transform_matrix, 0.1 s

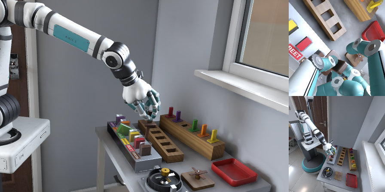R 608 32 208, 48 24 -84, 45 -89 1, 9, tips 0 -11 147, 37 -12 147, 8 11 148, -8 11 148, 20 7 93. Base. Camera 627 -880 559, -5 95 -30, 99 7 8
matrix: 0.748 0.455 0.483 0.608 0.388 -0.891 0.237 0.032 0.538 0.011 -0.843 0.208; gripper: 0.009; thumb: 0.000 -0.011 0.147; index: 0.037 -0.012 0.147; middle: 0.008 0.011 0.148; ring: -0.008 0.011 0.148; little: 0.020 0.007 0.093
base: 0.000 0.000 0.000

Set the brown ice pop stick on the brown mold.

matrix: 0.755 0.449 0.478 0.604 0.386 -0.893 0.230 0.025 0.530 0.011 -0.848 0.200; gripper: 0.000; thumb: 0.000 -0.005 0.144; index: 0.038 -0.012 0.147; middle: 0.005 0.006 0.145; ring: -0.005 0.005 0.145; little: 0.020 0.006 0.094
